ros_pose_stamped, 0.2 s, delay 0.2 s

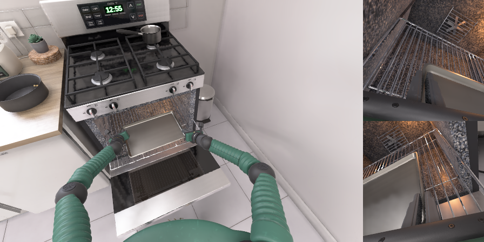R 759 -102 577, 76 38 -53, 28 -93 -25, 9. L 801 315 573, 83 10 -55, 28 -93 25, 9. Base. Camera 112 -8 1453, 64 -7 -76, -11 -99 0
right_pose: {position: {x: 0.7593, y: -0.1020, z: 0.5770}, orientation: {x: -0.871, y: -0.070, z: -0.452, w: 0.180}}
right_gripper: {position: 0.0092}
left_pose: {position: {x: 0.8010, y: 0.3147, z: 0.5729}, orientation: {x: 0.859, y: 0.184, z: 0.475, w: 0.041}}
left_gripper: {position: 0.0094}
base: {forward: 0.0000, left: 0.0000, turn_left: 0.000}

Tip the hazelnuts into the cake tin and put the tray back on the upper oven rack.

right_pose: {position: {x: 0.7586, y: -0.1017, z: 0.5736}, orientation: {x: -0.873, y: -0.069, z: -0.451, w: 0.170}}
right_gripper: {position: 0.0202}
left_pose: {position: {x: 0.8017, y: 0.3157, z: 0.5709}, orientation: {x: 0.859, y: 0.182, z: 0.477, w: 0.037}}
left_gripper: {position: 0.0203}
base: {forward: 0.0000, left: -0.0002, turn_left: 0.000}
